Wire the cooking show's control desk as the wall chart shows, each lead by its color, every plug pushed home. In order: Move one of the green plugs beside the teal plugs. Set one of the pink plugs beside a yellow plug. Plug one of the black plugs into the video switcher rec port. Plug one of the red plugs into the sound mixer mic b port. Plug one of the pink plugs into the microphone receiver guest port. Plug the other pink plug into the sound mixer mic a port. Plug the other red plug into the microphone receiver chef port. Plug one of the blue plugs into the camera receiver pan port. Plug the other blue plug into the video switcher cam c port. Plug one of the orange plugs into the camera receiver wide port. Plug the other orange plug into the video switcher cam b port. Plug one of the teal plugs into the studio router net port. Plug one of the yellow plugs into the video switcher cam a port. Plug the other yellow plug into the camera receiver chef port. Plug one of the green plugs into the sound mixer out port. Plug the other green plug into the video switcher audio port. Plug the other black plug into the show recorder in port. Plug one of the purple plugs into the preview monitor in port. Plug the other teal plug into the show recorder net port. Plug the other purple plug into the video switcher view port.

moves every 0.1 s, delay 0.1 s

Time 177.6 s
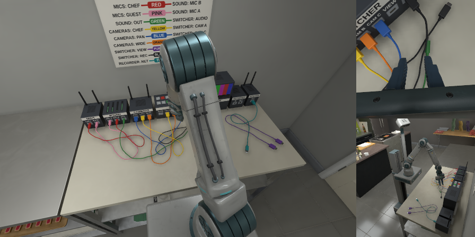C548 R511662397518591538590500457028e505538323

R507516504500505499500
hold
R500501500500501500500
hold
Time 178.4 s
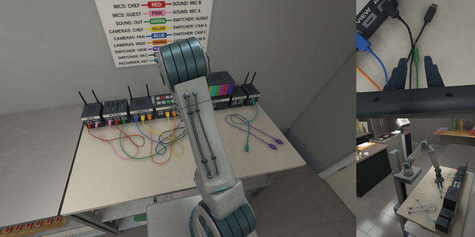C548 R517668398522591536586500449028e502543328

R495520485
R494525484500501500500
R496525490
R499520497
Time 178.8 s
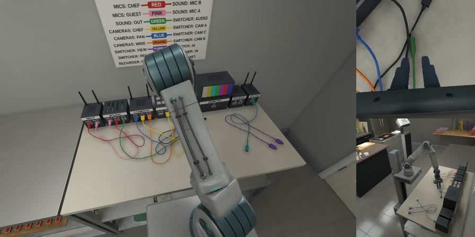C548 R515677393522591536586500448020e493548328

R501512500
R501506500
R498502501
R496502504
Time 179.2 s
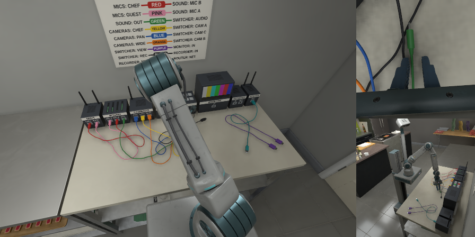C548 R515682392522591536585500448020e488553331

R498502508
R504502511
R507502513
R509502513
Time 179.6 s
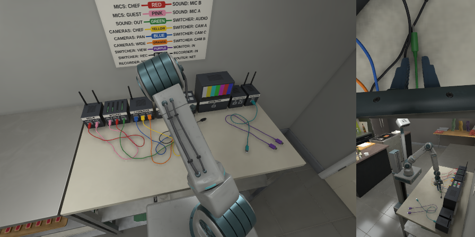C548 R514682395522591536585500448020e490553332

R509502514
R508502512
R506502508
R503502504500500500480
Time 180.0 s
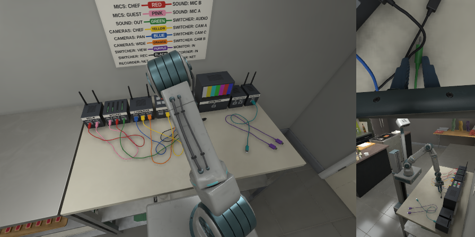C548 R517682400522591536585500448020e495553336

hold
hold
hold
R501500500
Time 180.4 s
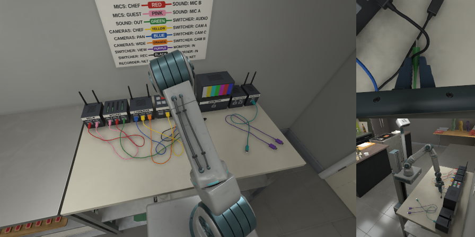C548 R518682401521591536586501448011e496553336

R501494500
R501485500
R501476500
R501475500
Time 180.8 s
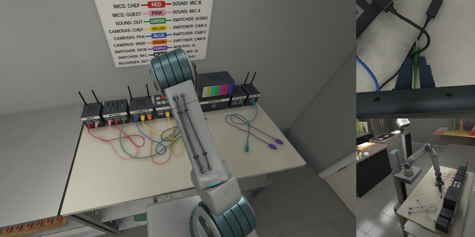C548 R518679401522591536586500448011e497551334

R500480500
R500487500
hold
hold
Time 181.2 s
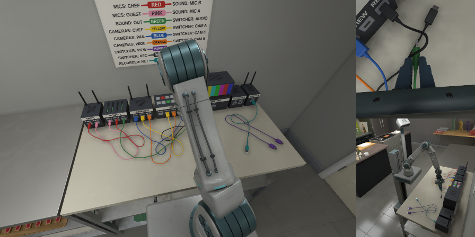C548 R518671401522591536586500448011e503545330

hold
hold
R498503498496500502500
R497505495492500505500
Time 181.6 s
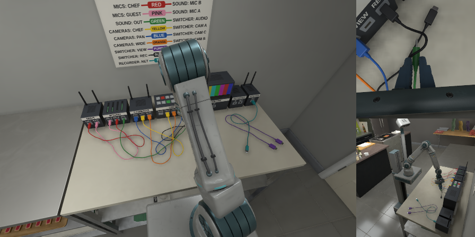C548 R518671400521592534586500448010e505544331

R497507493489500507500
R495507491488500508500
R494508491487500508500e542505514
R495508491487500508500
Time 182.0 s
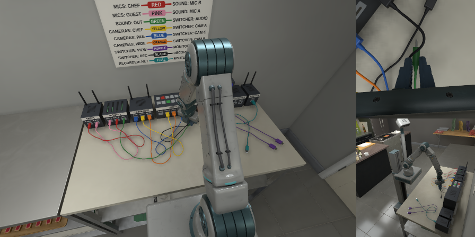C548 R516673397512597520585500448010e517545335

R496508491487500508500
R495507491488500509500
R495506492489500508500
R496505494491500506500
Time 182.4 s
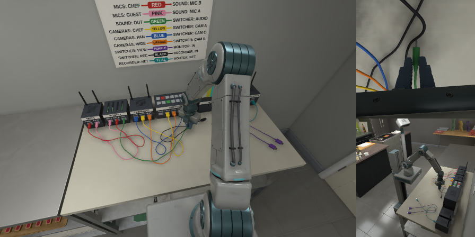C548 R514677393501600501585500448010e532549341

R497503497495500503500
hold
hold
hold
R502501499503499498500
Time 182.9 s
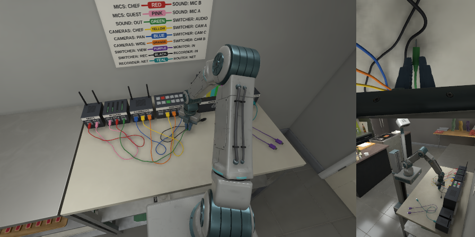C548 R513678392497600495586500448010e536552343

R503502498507498496500
R503503497510497494500
R504503497510496494500
R504503498510496494500
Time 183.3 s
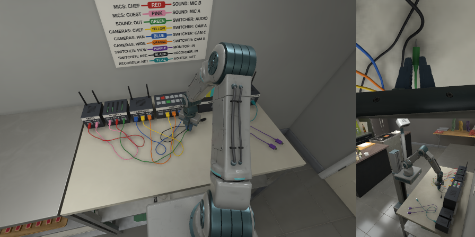C548 R514679392502600504587500451010e531549341

R504503498511496494500
R503502498511496494500
R503502497511497494500
R504503497511497494500
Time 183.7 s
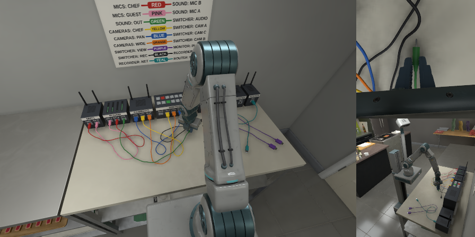C548 R516680391509598520590500456010e519546337

R503504497511496495500
R503505498509497495500
R503504499508498496500
hold
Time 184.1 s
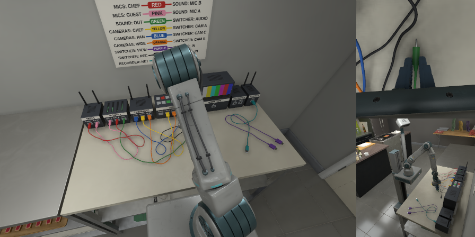C548 R517682389515593535592500461010e496549332

R501501500501499499514
R501501500500500500508
hold
R500501500
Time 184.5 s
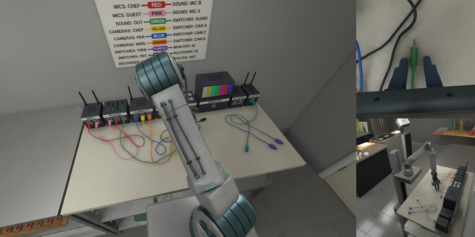C548 R517682389516591539592500462024e489552330

hold
hold
hold
R500500503500504500500
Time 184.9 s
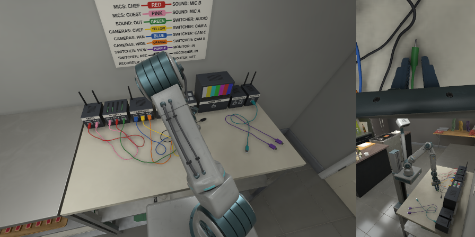C548 R517683389516591539592500461018e489552330

R502501506500509500500
R503501506500511500500
R503501505500511500500
hold
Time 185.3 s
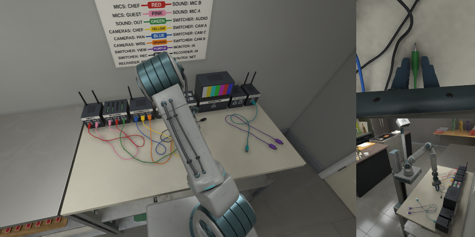C548 R518683391520591537588500452018e489553331

R501500501500502500500
R500500500500500500482
hold
hold
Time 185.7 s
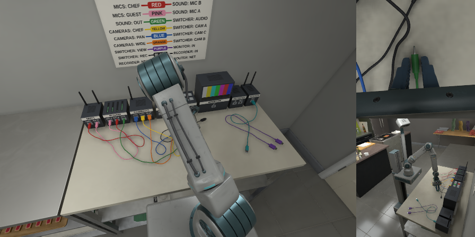C548 R519683392522591536585500447011e490553332

hold
R500499500
R500494500
R501487500
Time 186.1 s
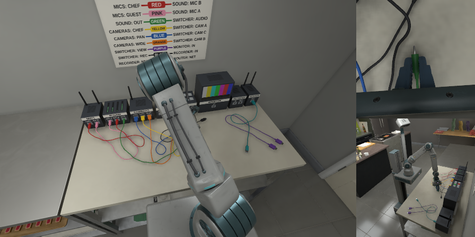C548 R518683392522591536585500447010e490553332

R501480500
R500475500
R500478500
R500484500
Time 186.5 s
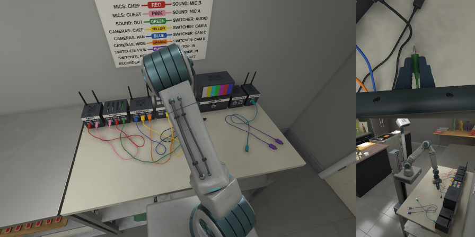C548 R518674392522591536585500447010e494546328

R500491500
R500497500
hold
hold
R492493500500496500500
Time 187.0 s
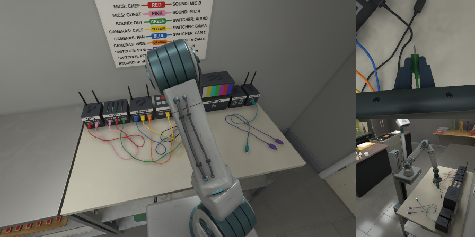C548 R519671392522591536585500447010e497543325

R482486500500491500500
R468480499500485500500
R456479500500479500500e510485483
R445486500500474500500e505491488
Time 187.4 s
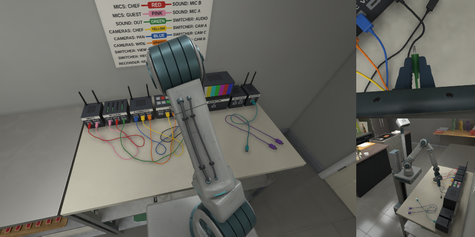C548 R511665392517591539591500459010e499539320

R439497501501472500500e499499497
R438508508501472500500e495508510
R444515517500474500500e496516522
R461520529500481501500e501523532
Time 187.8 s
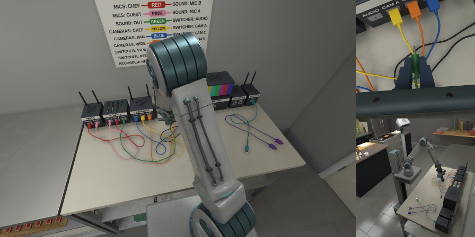C548 R486663393501590543600499498010e499538319

R479522536500488501500e506526537
R491519532500494501500e507523531
R496513523501497501500e505516521
R499506511
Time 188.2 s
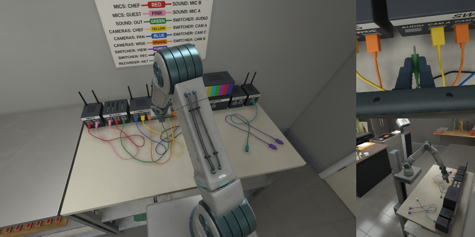C548 R473672405492590542598500519010e500548332

hold
hold
hold
R500500503
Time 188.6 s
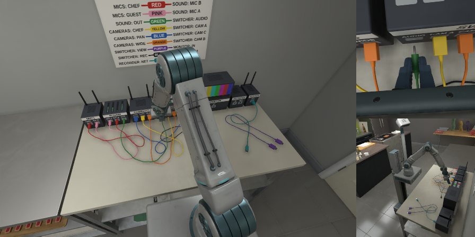C548 R473673408491590543598500520010e501550335

R500500506
R500500507
R500500505
R499500504
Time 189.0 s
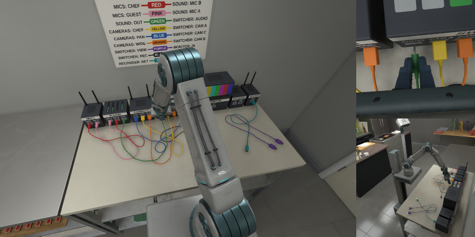C548 R473673410491590543598500519010e502551336

R499500505
R499500506
R499500507
R499500509
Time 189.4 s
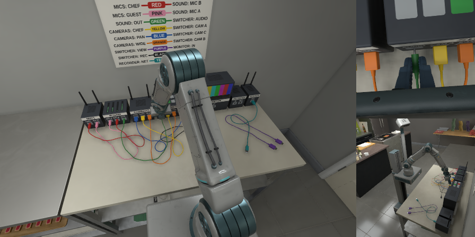C548 R472673412491590543598500520010e503552338

R499500510
R498500511
R498500512
R498500510
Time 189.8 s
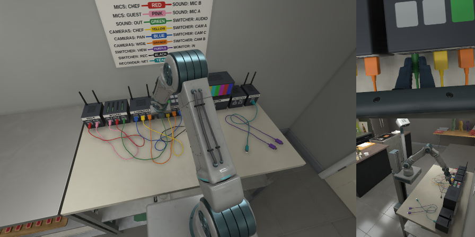C548 R472673415492590542598500519010e504554340

R499500509
R499500505
R500500500
hold
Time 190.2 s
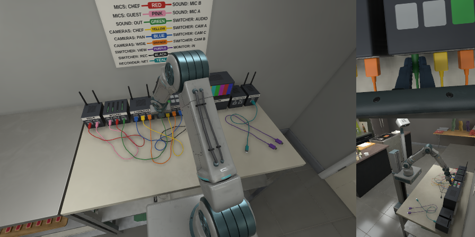C548 R472673415492591541598500520010e505554341

R501500500
R501500500
hold
R501500500500500499515
R501500500500500500511
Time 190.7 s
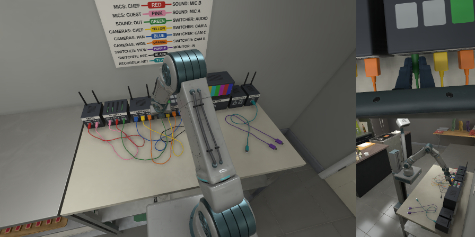C548 R472673414491590543598500520010e504553339

hold
R500500500500500500500
R499498499
R500491496
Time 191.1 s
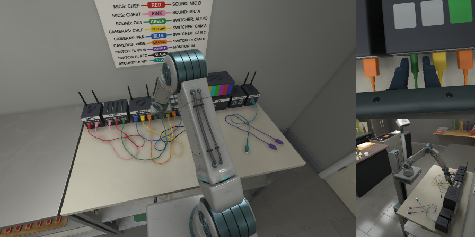C548 R472673414491590543598500520021e504553339

R504482492500502500505
R515477493500508500500
R525476495500514500510
R535478498500520500500
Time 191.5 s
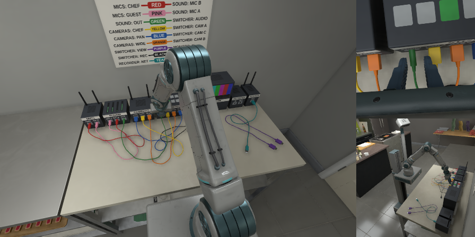C548 R475667412493590543599500515026e506548335

R543481500499524500500
R549488501499527500500
R554494502500529499503
R555499501500529499500
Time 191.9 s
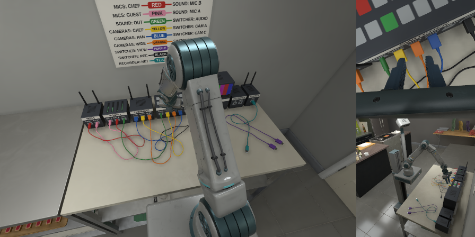C548 R493659412508590542598501480031e508542330

R556502500500529500500e506503506
R558505501500529500500
R557507502500529500500
R549511502500527500500
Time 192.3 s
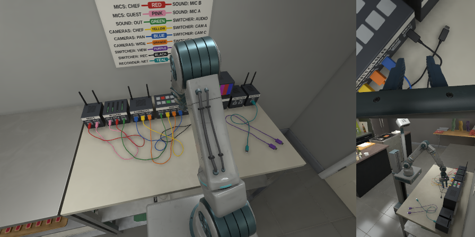C548 R517660413525590534580500440034e509544332

R540514501499525500500
R527517502499519500500
R513518503500512500500
R503512502501506499500
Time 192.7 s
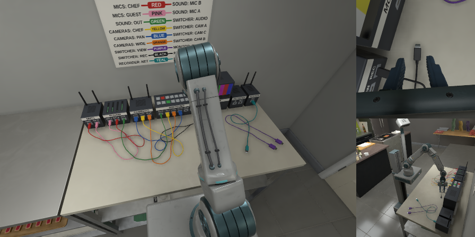C548 R535666414535591522554500416034e511550339

R500504500
R500499500500500500500
hold
R500500500
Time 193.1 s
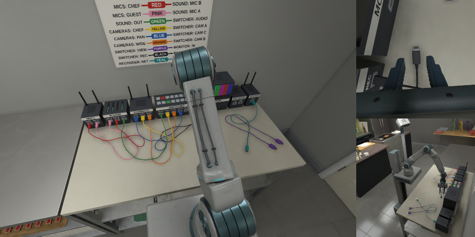C548 R536669414537591521549500413034e509553341

hold
hold
R501507501500501500496
R502515501500502500500
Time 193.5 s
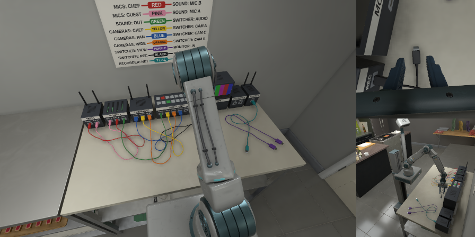C548 R536669414537591521549500413034e510553341

R503523501500502500500
R503527502500502500500
R503525501
R503518501
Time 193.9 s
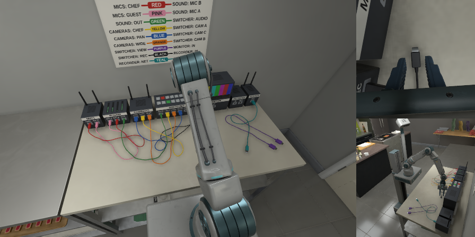C548 R537678415538591519546500411030e508559346

R502510500
R501505500
hold
hold
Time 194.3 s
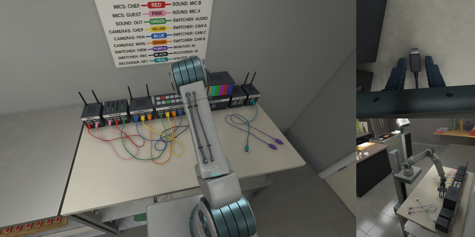C548 R538683415538591519546500411030e507563348

R500500500500500500470
hold
hold
hold
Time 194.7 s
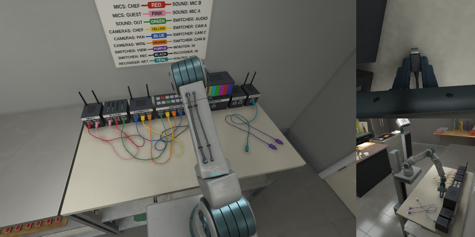C548 R538683415538591519546500411016e507563348

R500499500
R500494500
R500488500
R500480500
R500475500
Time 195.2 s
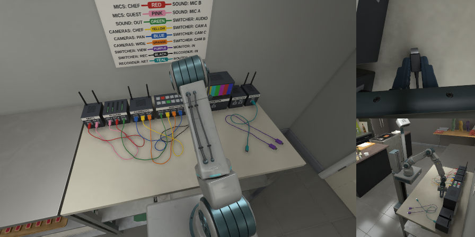C548 R538681415538591519546500411016e508561347

R500477500e508485490
R500484500
R500492500
hold
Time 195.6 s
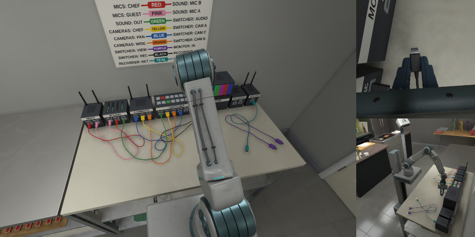C548 R537671415537591519546500411016e510555343

R500499500
hold
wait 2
R508495500500496500500
R517489500500490500500
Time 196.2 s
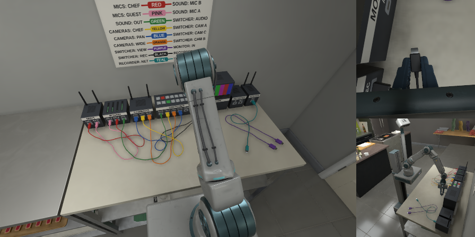C548 R537671415538591519546500411016e510554343

R528481500500483500500
R537477501500477500500
R544481501500474501500
R549488501500472501500
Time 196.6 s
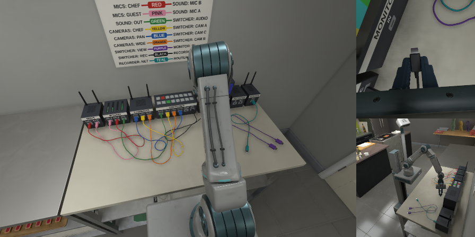C548 R549663416532590528566500425016e522547338

R551494501500471500500
R551499501500472500500e569501487
R550503502500472500500e571509486
R550505504500472500500e574517484
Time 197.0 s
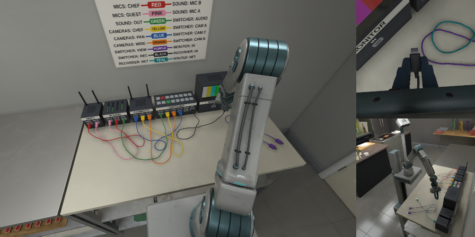C548 R570660416518591538591500458016e549544333

R549509509500471500500e575528485
R545513515501471501500e574540488
R530519526501476501500e556547500
R513522535501483500500e531548515
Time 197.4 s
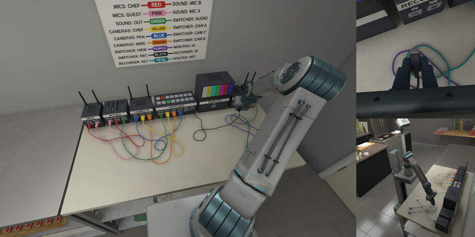C548 R590664421500590543600500500016e580556327

R499521533500489499500e512539520
R496515523500494499500
R497507511
R498502504500499500500
